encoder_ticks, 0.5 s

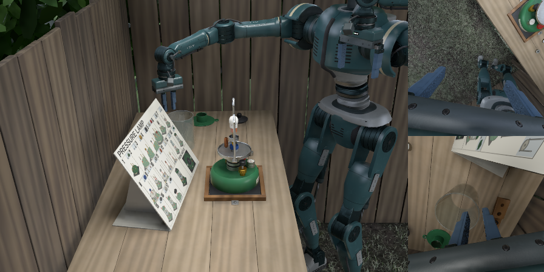R joints 88 37 -96 48 -87 84 -72, 606 -361 193, 0 0 -100, 99 -11 0, 25. L joints -8 126 37 119 -46 92 -135, 314 273 449, 0 0 -100, 0 -100 0, 110. Torso joints 468. Base. Camera 1360 1083 881, -48 -76 -45, -83 55 -4
3050,2470,960,2599,1064,3003,1224,25,1961,3480,2466,3405,1521,3099,508,110,468,0,0,2048

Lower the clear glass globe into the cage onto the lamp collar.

3022,2461,958,2555,1060,2977,1200,25,1960,3481,2466,3405,1521,3099,508,110,468,0,0,2048
